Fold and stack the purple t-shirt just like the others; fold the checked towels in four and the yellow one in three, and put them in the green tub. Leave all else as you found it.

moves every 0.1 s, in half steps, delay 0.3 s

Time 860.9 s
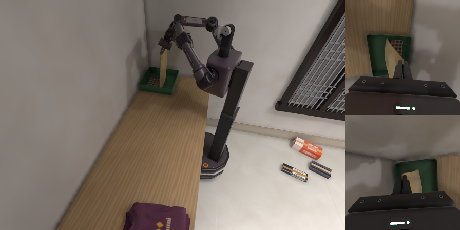C544 R496683692469587538590540481003e591623652 L483681630462591513410460519003e526617546

hold
hold
hold
hold
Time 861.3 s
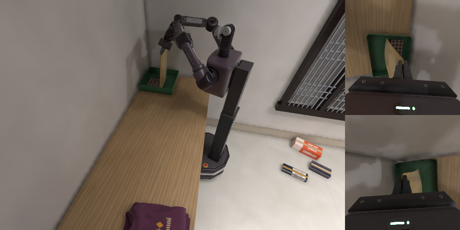C544 R496683692469587538590540481003e591623652 L483681630462591513410460519003e526617546

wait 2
R502500496 L502502496
R504504496 L503506494
R504510496 L506510494
R507514496 L506514494
R509518495 L507518493
R510518493 L510518493e499504501
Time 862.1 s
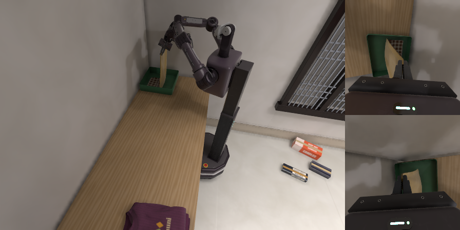C544 R497684692469587538590540481003e592624653 L484682630462591513410460519003e526617546

R514516492 L516516493
R520512492 L520514492
R523510492 L521512491
R523508492 L523510492
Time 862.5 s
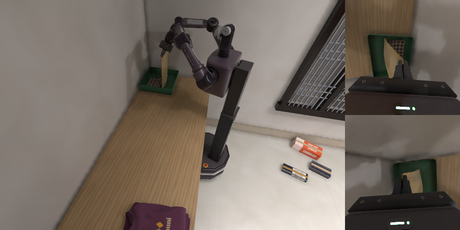C544 R499689691469587538590540481003e594625655 L486687629462591513410460519003e525617545

R524508491 L524510491500500500500
R524510491 L524510491
R526510492 L524510491
R523510492 L524512491
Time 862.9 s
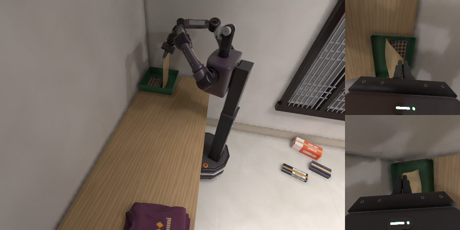C544 R503691690469587538590540481003e599626658 L490689628462591513410460519003e524616544

R523512492 L521514491
R523514492e514502506 L521514491
R523514492 L523514492
R521514493 L523516492
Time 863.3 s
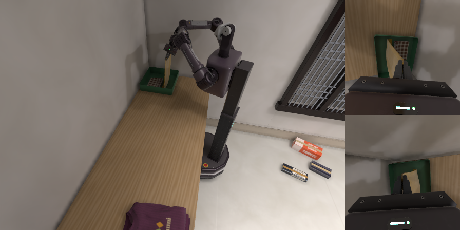C544 R509694689469587538590540481003e604627660 L495692627461591513411459519003e523616544

R520516492 L520516492
R517516492 L516516493
R514518495 L513518493
R511518495499500499500 L511520495
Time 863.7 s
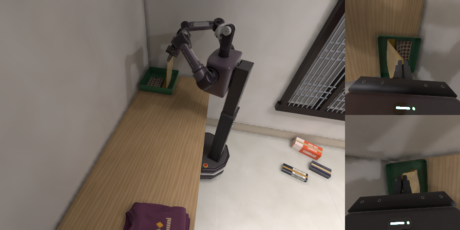C544 R513698688469587538590540481003e608628662 L500696626461591513410460519003e523617544

R509520495 L509520495500500497500
R509520495500500497500 L509522495
R509522495 L509522495500500497500
R507522496500500497500 L507522493
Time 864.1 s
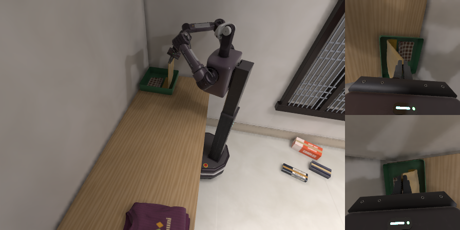C544 R515702687469588537590540481003e610630663 L502701626462592513410460519003e522619544

R506520497500500497500 L504520496500500497500
R504516496500500497500 L503518497e503508509
R503512494e491516505 L502512496
R503508497e493518507 L503506494
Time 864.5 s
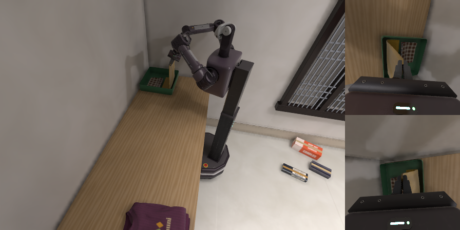C544 R517708687471588537591538481003e609632664 L504706625464592513409462519003e520621545

L502504496499500499500
hold
hold
hold
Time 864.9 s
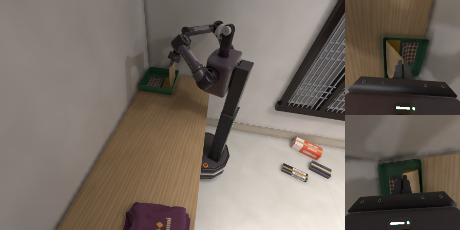C544 R517710687472588537591537481003e609634665 L504708625464593513409463519003e520621546

hold
hold
R499496496
L502498496
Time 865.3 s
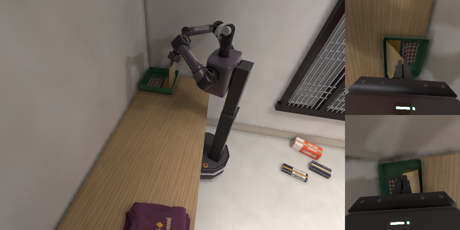C544 R517710687472588537591537481003e609634665 L504708625465593512409463519003e520621546

hold
hold
hold
hold
hold
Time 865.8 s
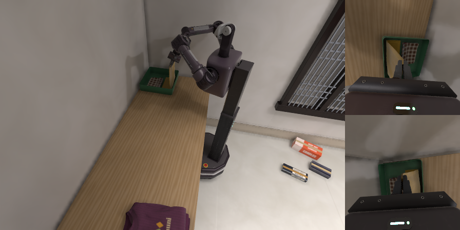C544 R517710687472588537591537481003e609634665 L504708625465593512409463519003e520621546

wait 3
R503502497 L502502496
R503506497 L502506496
R500512497 L500512497
R500516497 L500516497
R500522497 L500522497
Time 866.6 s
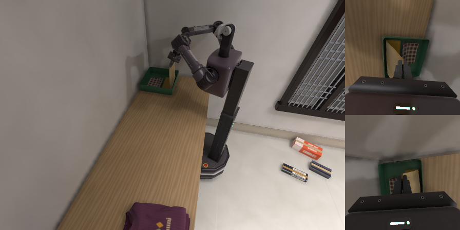C544 R517711687472588537591537481003e609635665 L504709625465593512409463519003e520621546

R502524496 L502524496
R500522497 L500524497
R499520499 L497522497
R494520497500500497500 L494520497
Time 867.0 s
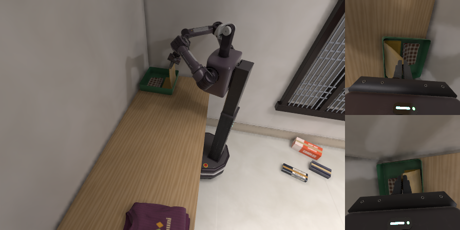C544 R517716687472588537591537481003e608637665 L504714625465593512409463519003e519624547

R490518498 L490518498500500497500
R486518500e476522501 L483518500
R482516501499500499500e473526501 L480518499
R480516502e468514495 L480516502501500499500
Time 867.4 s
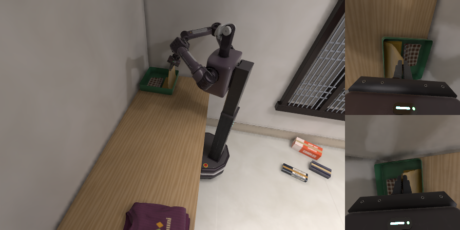C544 R515721687473589537591536481003e605638665 L502719626465593512409463519003e518627548

R479516501500500497500e466506491 L479514501500500497500
R479516501e463510491 L479516501
R479516501 L479516501
R482516501 L482518501
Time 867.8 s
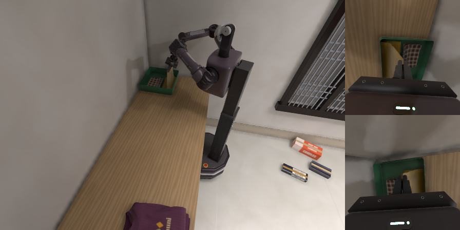C544 R510725689474589536592535480003e600642665 L497723627467593512408465519003e516630548

R484516501 L483518500
R484516501 L483516500
R483518500 L483518500
R483518500 L484518501e493530510
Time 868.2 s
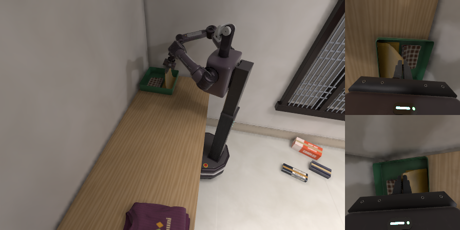C544 R506729689474589537592534480003e595644663 L493727628467594512408465519003e515633550

R484516501 L484518501e491532508
R486518500 L483518500500500497500
R486518500 L483518500
R486518500 L486518500500500500500
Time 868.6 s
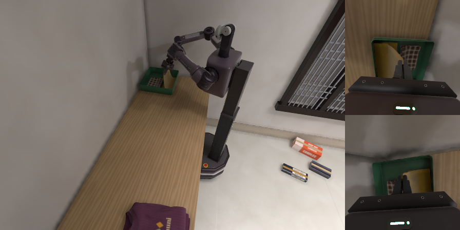C544 R502733690474589537592534480003e590646662 L489732628467594512408465519003e514638550

R484516501 L486518500e497530508
R487516501 L486516500e496530507
R489512500 L489514497e497526506
R493508498 L493508498
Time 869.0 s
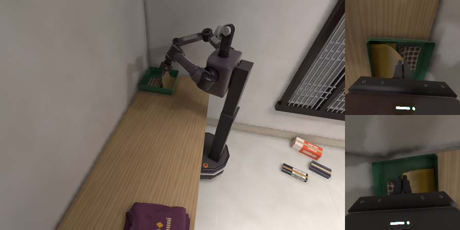C544 R498738691474589537592534480003e586649661 L485736629468594512408466519003e513642551

R497504497 L497504497
R500500497 L500500497
hold
hold
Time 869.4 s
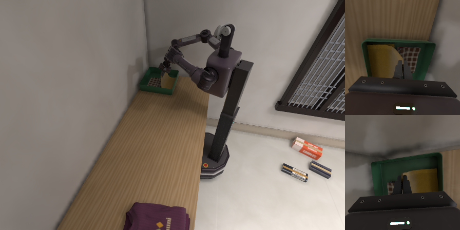C544 R496741691474589537592534480003e584651660 L483739630468594512408466519003e512645552

R503498497500500497500
hold
hold
hold
R500500497 L500502497
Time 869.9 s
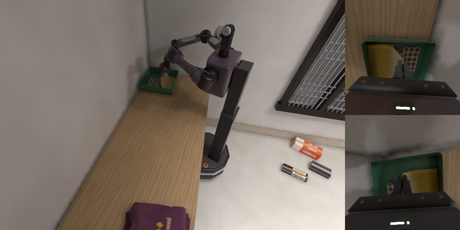C544 R496741691475590537592533481003e583651659 L483739630468594512408466519003e512646552

R497502497 L497504497
R494508497 L494510497
R493514498 L494516497
R496520498 L494520497500500497500
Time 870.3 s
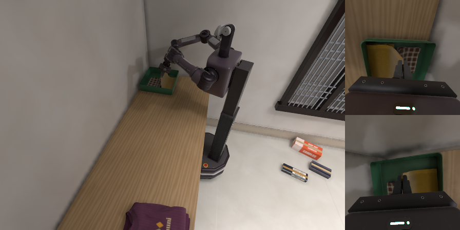C544 R496741691475590537592533480003e583652659 L482739630468594512408466519003e512646552

R496522498500500497500 L494522497
R499522499 L497522497
R502522496500500497500 L502522496500500497500
R507518496 L506520494e498528504
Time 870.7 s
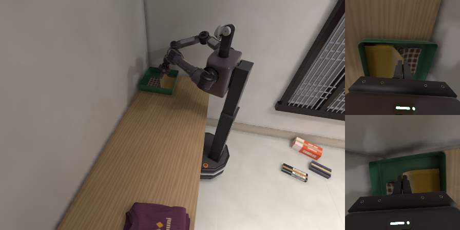C544 R494746692476590536593533480003e580655657 L481744630469594512408467519003e512649553

R511518495500500497500 L511520495500500497500e498530504
R516520496499500496500 L513520493499500496500e501524504
R517520495499500496500e499524501 L516520493499500496500e505524509
R521518493 L520520492499500496500e504520507
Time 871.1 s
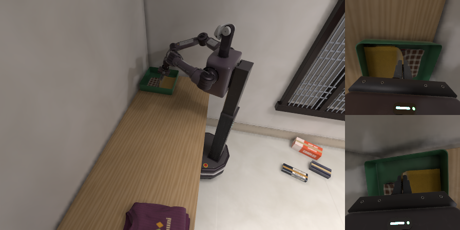C544 R495751692478590536593531480003e579657657 L482749630470595512407469519003e511654553

R523518492499502496500 L523522492
R521516491499500496500 L523520492500500497500
R521518491499500496500 L521518491
R521518493 L517518492499500496500
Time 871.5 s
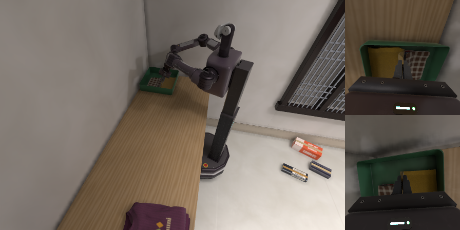C544 R499756691480591535594528480003e580660658 L485754629473596511406471519003e511657553

R520516495500500497500 L516518493500500494500
R519516493499500496500 L516518493
R516516493499500496500 L516518493500500497500
R516516493502500496500 L516518493499500496500
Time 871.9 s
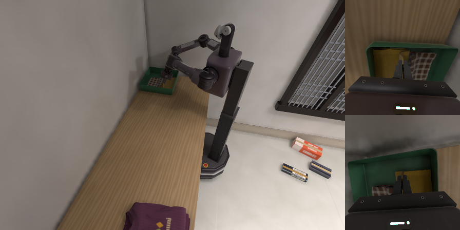C544 R503760690482592535594526480003e582661659 L489759628476596510405474520003e511659553

R517516495502500496500 L516516493499500496500
R516516493499500496500 L514516495
R514514495 L514518495500500497500
R514514495500500497500 L513518493499500496500
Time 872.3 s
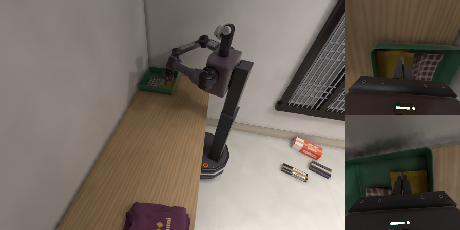C544 R506764689485593535595523480003e582663660 L493763628478597509405477520003e511662554

R514516495499500496500 L513516493499500496500
R514516495499500496500 L514516492500500497500
R514514495500500497500 L513516493500500497500
R514514495500500497500 L513516493499500496500
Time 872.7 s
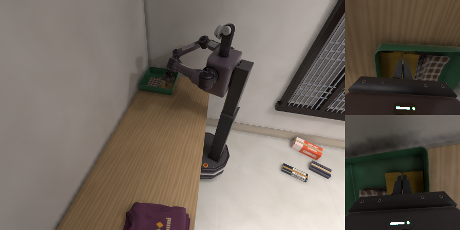C544 R509768688487593534596520480003e582665660 L496767627481598509404479520003e512665554

R514514495500500497500 L513516493
R514514495499500496500 L511516495500500497500
R514512495 L511514495502500496500
R511510495500500497500 L511512495
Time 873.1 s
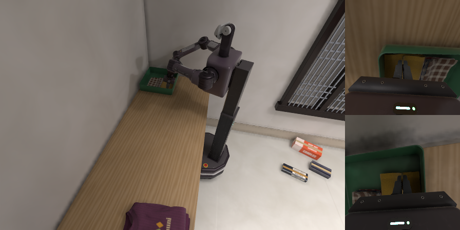C544 R512772688489594533596518480003e583667660 L498771626483598508404481520003e512667555

R510510496500500497500 L509510495500500497500
R507506496500500497500 L506508494
R506502497 L504504496
R504500496
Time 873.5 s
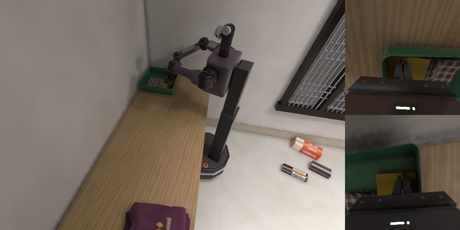C544 R514775687492594533597516479003e583668660 L500774626485599509403484520003e512670554

L502498496
hold
hold
hold
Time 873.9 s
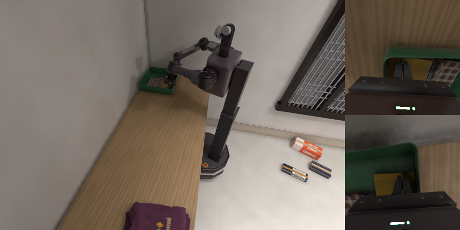C544 R515776687492594533597515479003e583668660 L501775626485599508403484520003e512670554

hold
hold
hold
L499498496
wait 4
L504498496
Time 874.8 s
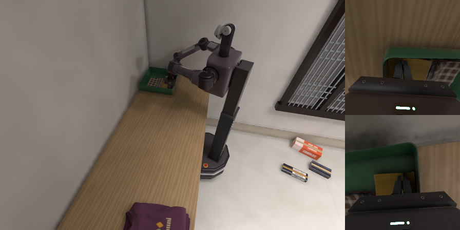C544 R515776687492594533597515479003e583668660 L500775626485599508403484520003e512670554

R503498497500500500511 L507498496499500499511
L507498496
R503496497500500500512 L507496496500500500512
R503494497 L506494494e503494503
R503490497 L504492496
R504488496 L504488496
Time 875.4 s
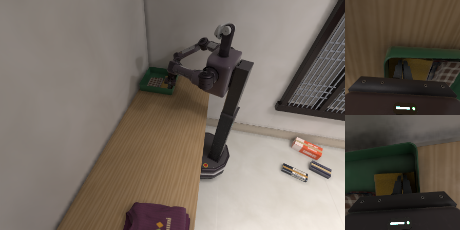C544 R515776687492594533597515479003e583668660 L501775626486599508403484520003e513670555

R503486497 L504486496
R503488497 L502490496
R502490496 L500492497
R500488497 L500488497
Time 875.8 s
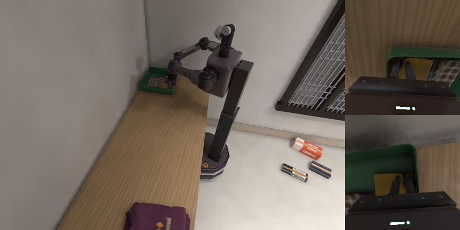C544 R516774687492594532597515479015e584667661 L502773625486599508403484520015e512668554

R501484499 L502484496
R503478497 L502480496
R502472496e496484498 L500474497
R500468497 L502468496
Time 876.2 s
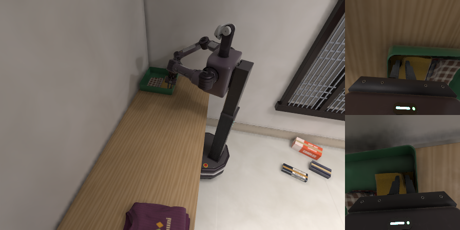C544 R516772687492594533597515479015e585666661 L502771625486599508403484520015e511666554

R500468497501500499503 L502468496500500500503
R499464499 L499466499
R496460498500500500506 L496462498500500500506
R494456500 L492458497
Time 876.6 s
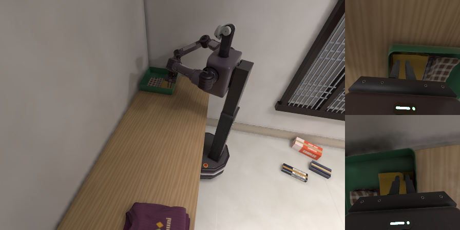C544 R516766687492594533597515479015e586662662 L502766625486599508403484520015e510663553

R492454500500500500504 L490454498500500500506
R490452498 L492452500e503474500
R490450498500500500507 L490450498500500500506e504472502
R489446500 L490448498e503472497
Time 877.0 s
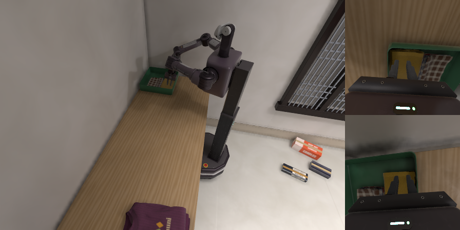C544 R514757688492594533597515479025e586658662 L501757626485599508403484520026e509658552

R490444501500500500506 L489446500500500500507
R489442500 L489442500
R486440500500500500504 L486440500500500500504
R489446500 L487446498
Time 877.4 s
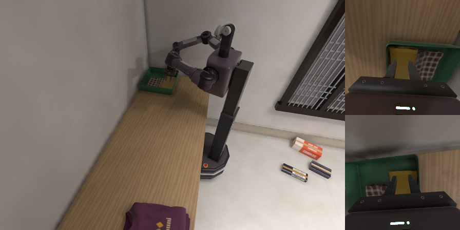C544 R512747688492594533597515479037e586653661 L498746626485599508403484520038e509651550

R489454500 L490454498
R492466500e485484487 L493466498
R497478497 L496478498
R500488497
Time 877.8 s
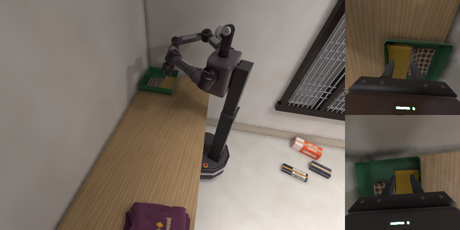C544 R509735689492594532597515479042e585648660 L495734627486599508403484520043e510645549

R501496499501500499503
R501498499501500499503 L502500496
R503498497500500500503
R502498496500500500503
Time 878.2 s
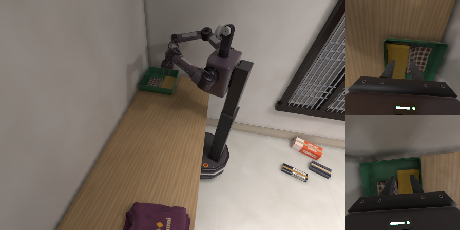C544 R508731689492594533597515479042e584646659 L494730627486599508403484520043e510644549

R502498496 L502498496
hold
hold
hold
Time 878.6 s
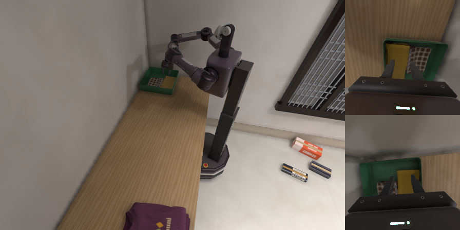C544 R508731689493594533597515480045e584646659 L494730627486599508403484520043e510644549

hold
B498502502
B491507508
B481514518
R503492489501500501500 L502494487503500500500 B471522527
B462528534
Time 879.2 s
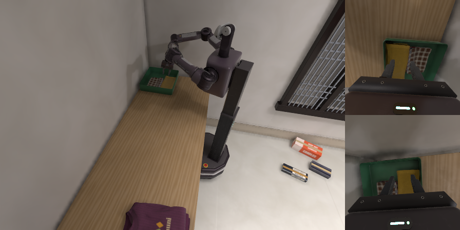C544 R507731688493594532597515480045e584646657 L494730626486599507403484520043e511644546

B456533540
B452535544
B450537545
B450536546
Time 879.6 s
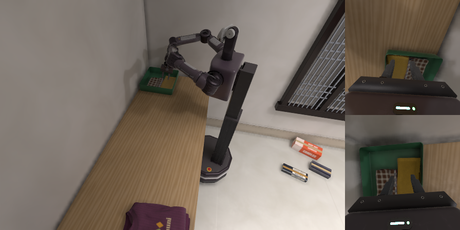C544 R501731662489594532598515489045e580646636 L493730599485599507402484511043e517643517

B452535544
B456532540
B463528535
B471522528
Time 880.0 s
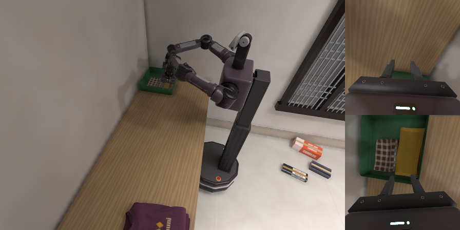C544 R496731620485594530599515503045e578646606 L497730557484599505401484497043e533644480

L500502504 B479515519
B489508510
hold
hold
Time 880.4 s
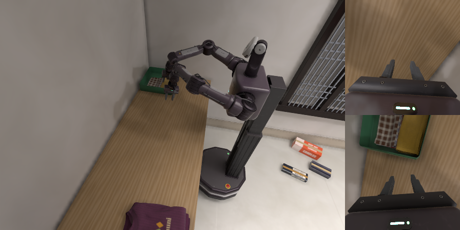C544 R496730590482594529598515513045e578646586 L504730527484599504402484487043e545644458

hold
hold
hold
hold
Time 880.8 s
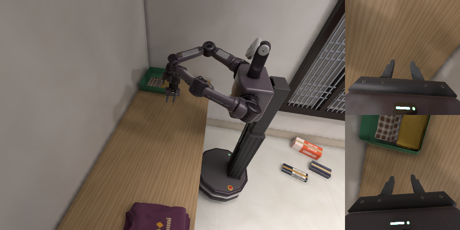C544 R496731589482594528598515513045e578646586 L504731526484599503402485486043e546644458

hold
hold
hold
hold
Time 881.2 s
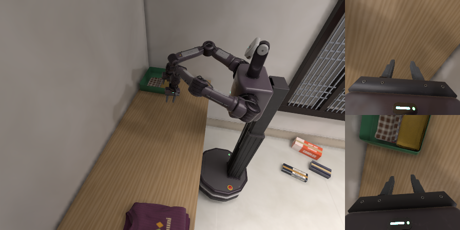C544 R496730588481594528598515514045e579646586 L505730525484599503402484486043e546644457

hold
hold
hold
hold
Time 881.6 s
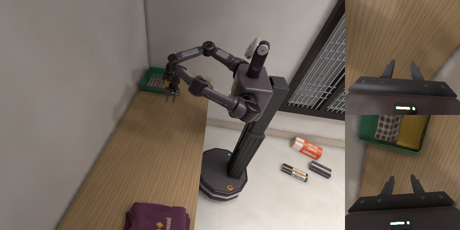C544 R496731588482594528598515514045e579646586 L505730526484599503402484486043e546644457

hold
hold
hold
hold
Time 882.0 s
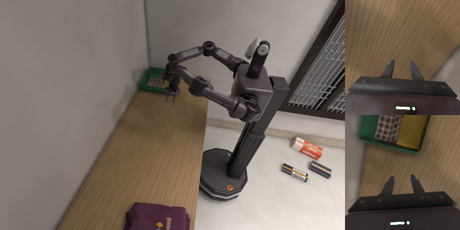C544 R496731588481594528598515514045e579646586 L505730525484599503402484486043e546644457

hold
hold
hold
hold
